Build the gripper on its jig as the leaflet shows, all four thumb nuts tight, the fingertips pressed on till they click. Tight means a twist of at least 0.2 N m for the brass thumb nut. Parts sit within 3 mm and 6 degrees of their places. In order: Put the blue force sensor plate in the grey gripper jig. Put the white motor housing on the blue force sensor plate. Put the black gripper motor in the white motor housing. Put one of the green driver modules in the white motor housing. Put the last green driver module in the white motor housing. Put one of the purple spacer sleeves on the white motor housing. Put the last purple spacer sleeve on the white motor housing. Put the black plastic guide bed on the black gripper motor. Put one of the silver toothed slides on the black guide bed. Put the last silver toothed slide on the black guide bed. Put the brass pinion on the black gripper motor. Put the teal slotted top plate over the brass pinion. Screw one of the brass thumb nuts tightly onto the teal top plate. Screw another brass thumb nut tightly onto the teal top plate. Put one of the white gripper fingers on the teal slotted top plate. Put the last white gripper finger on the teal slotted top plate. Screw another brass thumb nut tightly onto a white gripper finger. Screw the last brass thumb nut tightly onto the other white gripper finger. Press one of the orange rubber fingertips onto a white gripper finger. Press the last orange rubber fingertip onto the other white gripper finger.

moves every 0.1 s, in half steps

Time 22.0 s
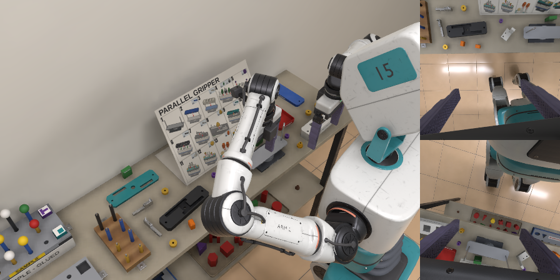C548 R587751479500600500434500425128e629710536 L528729432500600500566500575128e506683363

L500500500500500500460
L496506502500500500460
L487514503500500500460
L472530505
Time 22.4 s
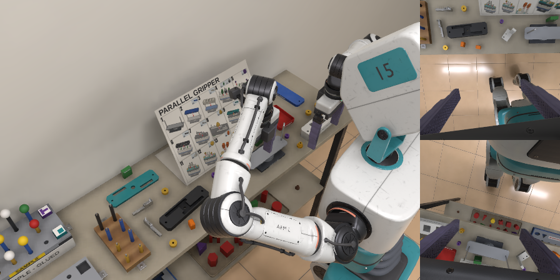C548 R588751479500600500434500425128e629710536 L526731432500600500566500575117e505684363

L455548510
L434562510500498500460
L415572508500498500464
L401574503502498501500e480544483
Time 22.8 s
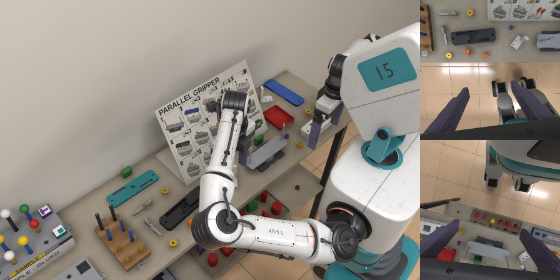C548 R588751479500600500434500425128e629710536 L510745434501600500565500576088e501692362

L395572498502496501500e484540482
L391566493
L390562489
L387562489500496503500
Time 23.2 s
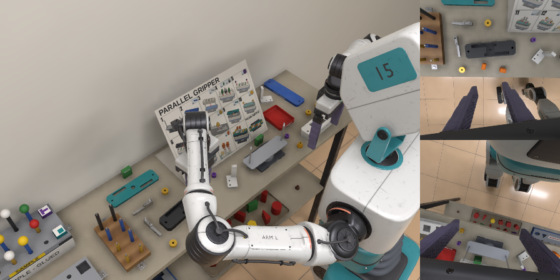C548 R587751479500600500434500425128e629710536 L486760432501600500563499577052e497701359

L387562489
L391558490502496501500
L397554489e493520512
L408548491500498503500
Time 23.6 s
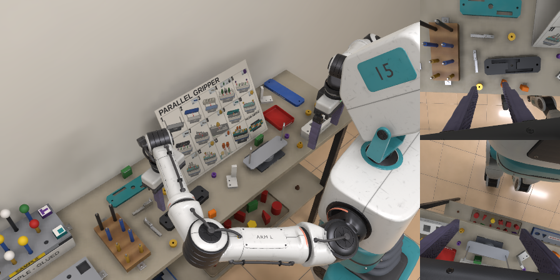C548 R587751479500600500434500425128e629710536 L464772429501600500561499579052e495708361

L421540491
L434534495
L449526496
L464518499
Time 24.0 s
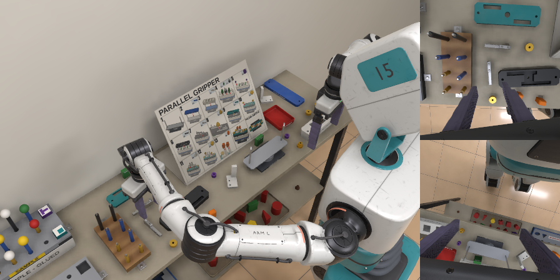C548 R587751479500600500434500425128e629710536 L451779428501600500561500579052e493712366

L477510499
L487504500
L494500501502498501500
hold
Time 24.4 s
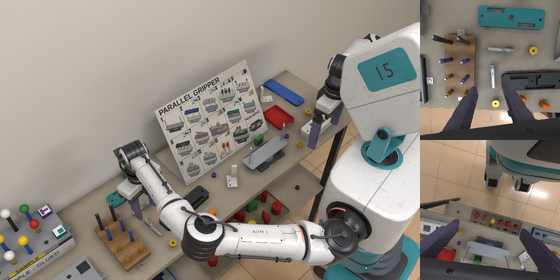C548 R588751479500600500434500425128e629710536 L448780428500600501561500580052e493713367

hold
hold
B505500504
B515500513
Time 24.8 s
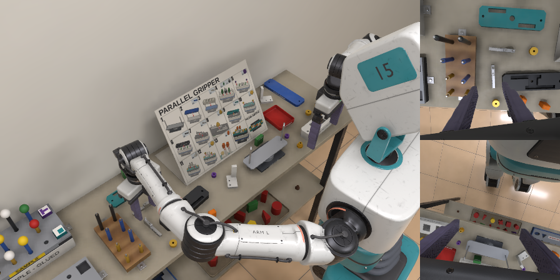C548 R586751479500600500435500424128e628710536 L447780427500600501560500580052e492713367

B524500521
B524501520
hold
hold
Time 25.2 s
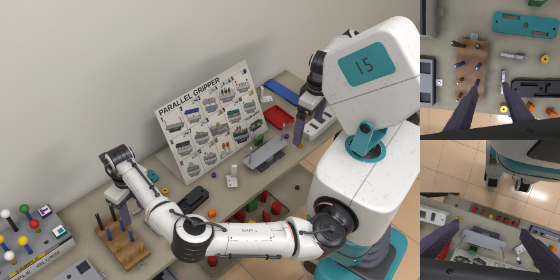C548 R576751483500600499438500421128e615710542 L440781425500600501556499583052e488713366

hold
hold
hold
hold
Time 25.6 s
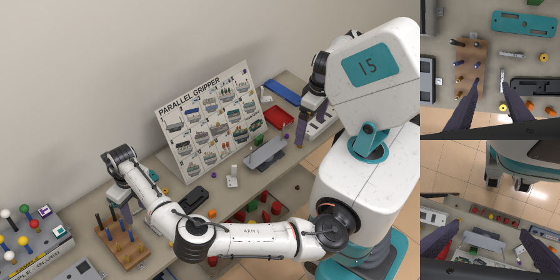C548 R577751482500600500438500422128e616710541 L441781424500600501556500583052e488713366

hold
hold
hold
R500506511500502500460e519494504
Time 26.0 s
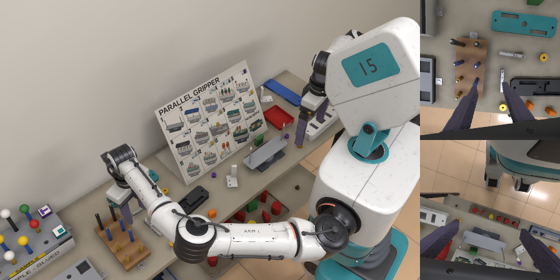C548 R577751483500600500438500422128e616710541 L441780424500600501556500583052e488713366

R501512528500508500460e539492508
R502518548500524500460e564488513
R503526568500542500500e580488511
R503536588500566500460e592502512
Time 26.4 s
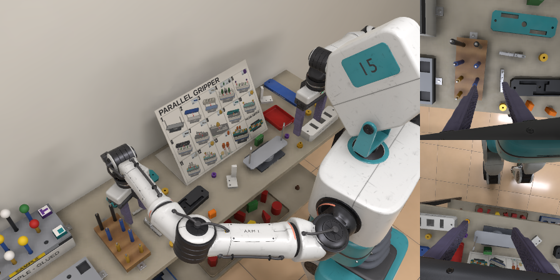C548 R578756495500600499421500439088e628708544 L441780424500600501556499583052e488713366

R504542602500584500480e588520511
R506546609501594501500e578532507
R507548610503598500500e570534504
R507548610501600499500e557530501
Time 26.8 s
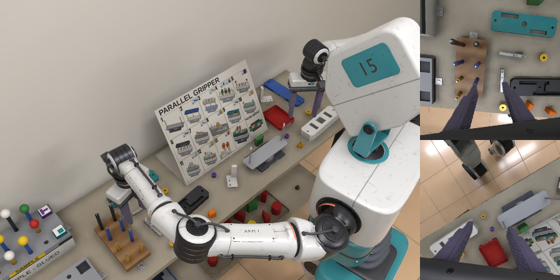C548 R579766518500600499400500506072e646714546 L441780424500600501556499583052e488713366

R504546610501602499500e545524498
R504548610503602500500
R504548610503600500500
R504546610503600500500
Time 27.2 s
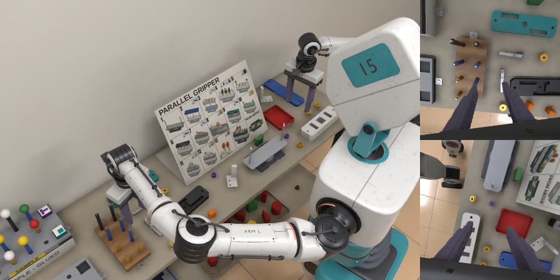C548 R580777542501600499432501573072e654720545 L441780424500600501556500583052e488713366

R504546610503602500500
R504546610503602500500
R504546610503600500500
R501546608503596500500
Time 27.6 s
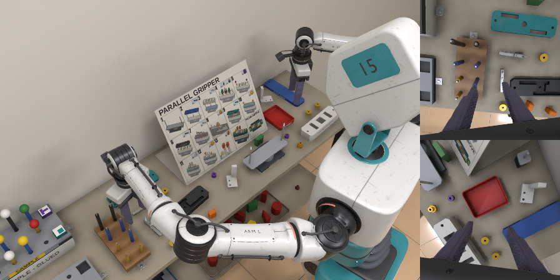C548 R581787566500600499501501600072e653723546 L441780424500600501556500583052e488713366

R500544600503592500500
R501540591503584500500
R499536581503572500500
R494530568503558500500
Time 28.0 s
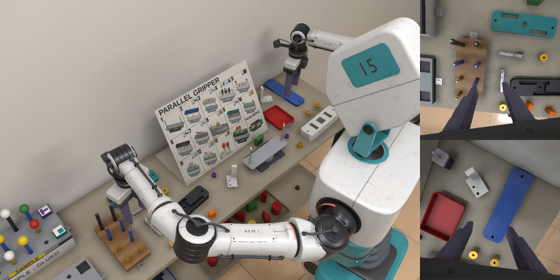C548 R582795586501600499557501582072e646726547 L441780424500600501556500583052e488713366

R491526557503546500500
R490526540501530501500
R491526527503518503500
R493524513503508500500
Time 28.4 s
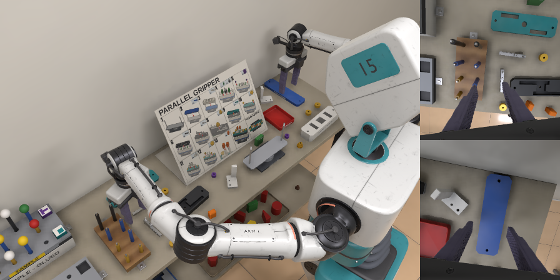C548 R581801594500600499573501568072e640728547 L441780424500600501556500583052e488713366

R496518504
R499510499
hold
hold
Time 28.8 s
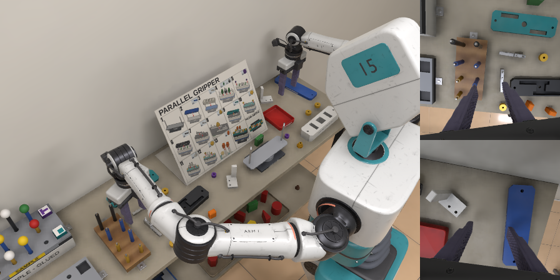C548 R581803594500600500573500568072e639729547 L441780424500600501556500583052e488713366

hold
hold
hold
R507492504
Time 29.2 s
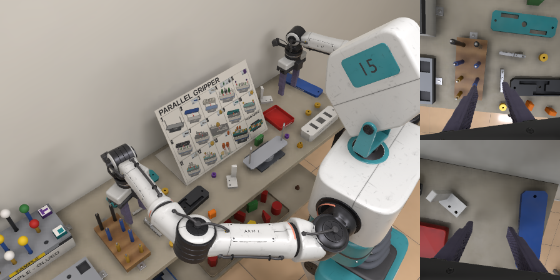C548 R581803594500600500573500568072e639729547 L441780424500600501556500583052e488713366

R522484509
R545480522499496501500
R561482537499492501500
R560488550500490500500
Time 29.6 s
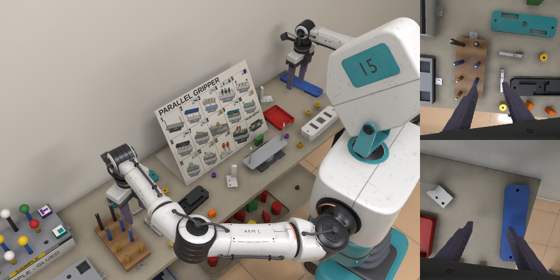C548 R591799600500600499571501571072e643728547 L441780424500600501556500583052e488713366

R549496553500490500500
R531508543
R520516529501496499500
R508518515
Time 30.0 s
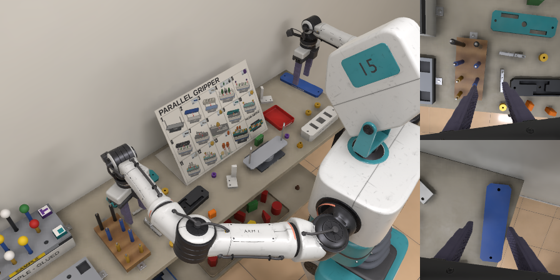C548 R597801608500600499567501574072e640729547 L441780424500600501556500583052e488713366

R503518506
R499512501
hold
R500500500
hold
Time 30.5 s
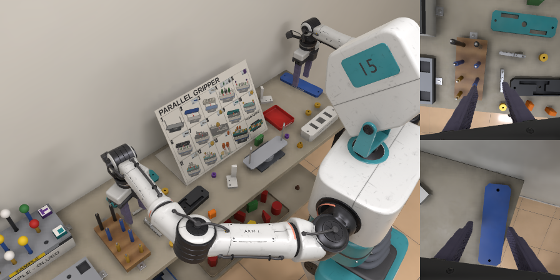C548 R597803608500600500567500574072e640730547 L441780424500600501556500583052e488713366

R501500501
R506508503500498500500
R509518505500494500500
R509528505500494500500
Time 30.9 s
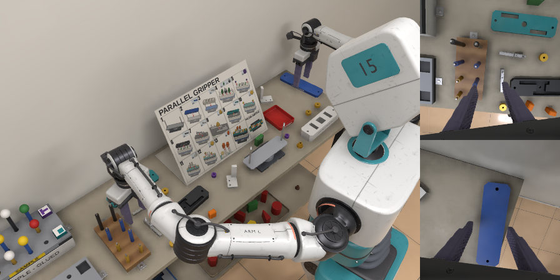C548 R598805609500600500566500575072e640731547 L441780424500600501556500583052e488713366

R504530504
R503524503
R501516501
hold
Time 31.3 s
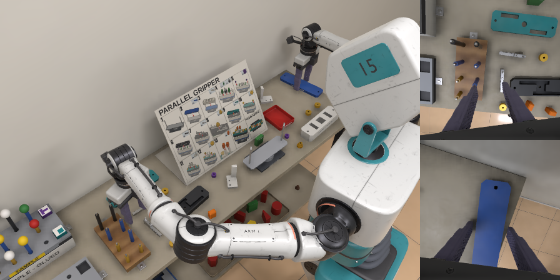C548 R599810610500600499565500576072e639733547 L441780424500600501556500583052e488713366

hold
hold
R500500500500500500460
R500500500500498500460
R500500500500498500460
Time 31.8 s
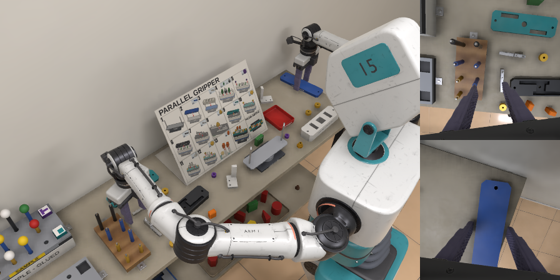C548 R599810610500600500564500577059e639733547 L441780424500600501556500583052e488713366

R500500500500500500460
R500500500500500500490
R500500500500500500490
R500494500500500500490
R501482499
R501462490500498500500e523476499
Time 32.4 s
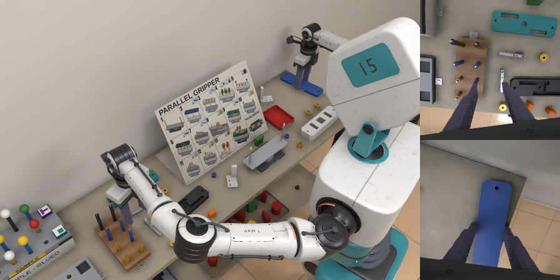C548 R599809610500600499564500577056e639733547 L441780425500600501556500583052e488713366

R499442475501494501500
R492432447500484500500
R481434417499470499500
R466442398499458499500
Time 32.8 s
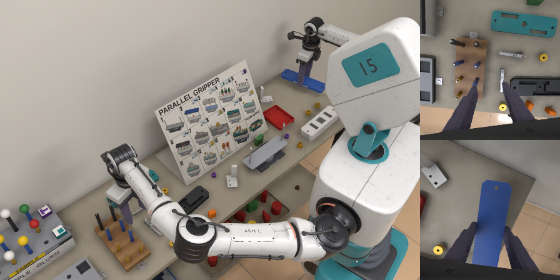C548 R597796599501600501554499584056e651726546 L441780425500600501556500583052e488713366

R456448388497450500500
R453452386497446500500
R450454386497446500500
R448456386497446500500
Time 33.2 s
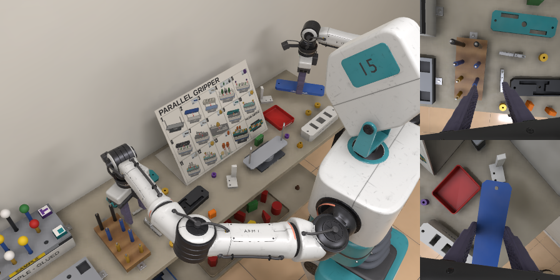C548 R588786574500600501518499598056e657724545 L441780424500600501556500583052e488713366

R446456385496446502500e480484504
R441460388497446500500e465478506
R429468394497448500500e444478508
R416476400497452500500
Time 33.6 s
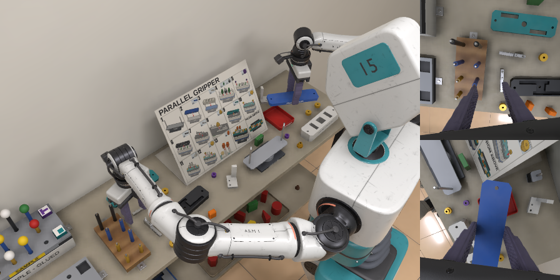C548 R575778551500600500478500598056e649720546 L441780424500600501556500583052e488713366

R406482407499454501500
R406488416500458500500
R409490424500464500500
R417490434499468501500
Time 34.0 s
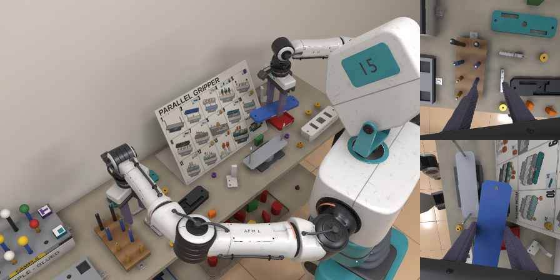C548 R555775532501600500449500586056e628718546 L441780424500600501556500583052e488713366

R430492443499474501500
R443492453500480503500
R453492462500486503500
R465494473500492500500e464488486
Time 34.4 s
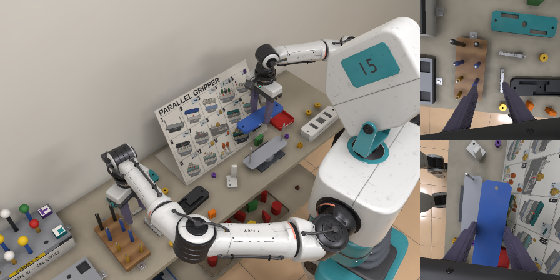C548 R542773521500600500435500576056e613716542 L441780424500600501556500583052e488713366

R478496482500496500500
R488496492
hold
R500498500
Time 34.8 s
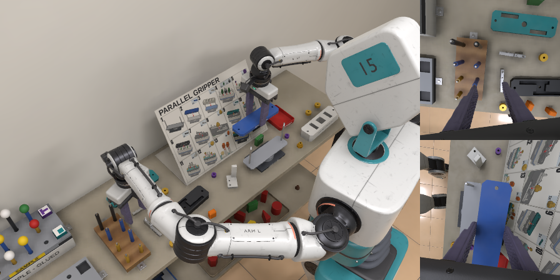C548 R539773519500600500434500575056e610715540 L441780425500600501556500583052e488712366

hold
hold
R508500491
R519500479
R531502463
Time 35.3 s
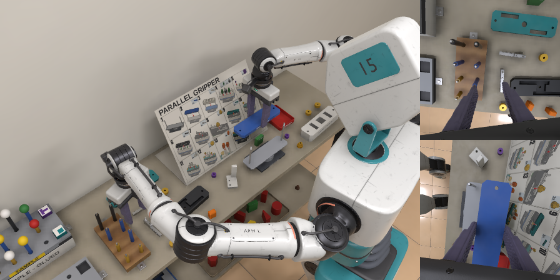C548 R541774517500600500434500575056e611715541 L441780424500600501556500583052e488712366

R539504452
R538508453
R531514463
R518518478
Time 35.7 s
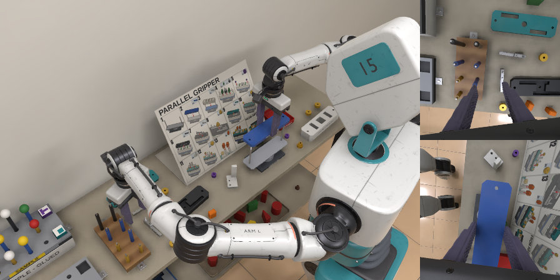C548 R548776507500600500434500575056e614716542 L441780424500600501556499583052e488712366

R508520491
R501516499
R500512500
hold
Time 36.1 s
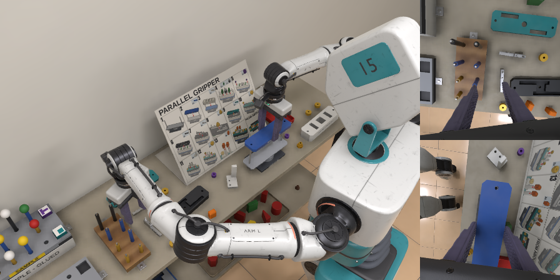C548 R549780506500600500434500575056e615718543 L441780424500600501556500583052e488712366

R500500500
hold
hold
R500508500
R500522500
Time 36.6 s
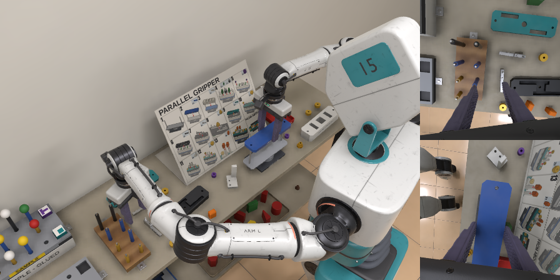C548 R549781506500600500434500575056e615718543 L441780424500600501556500583052e488712366

R501534499
R501540499
R500542500
R500544500
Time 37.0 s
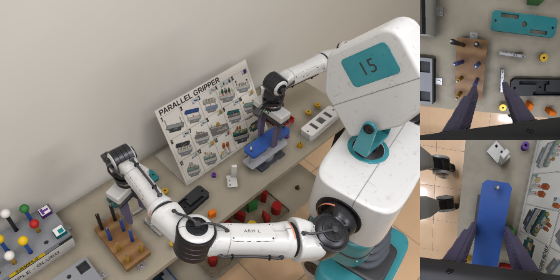C548 R549789506500600500434500575056e615723543 L441780424500600501556500583052e488712366

R500542500
R500542500
R500538500e494510497
R500532500
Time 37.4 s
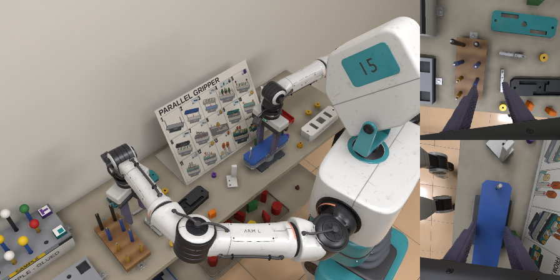C548 R549799506501600500434500575056e614727543 L441780424500600501556500583052e488712366

R500520500
R501512499
R501506499
hold
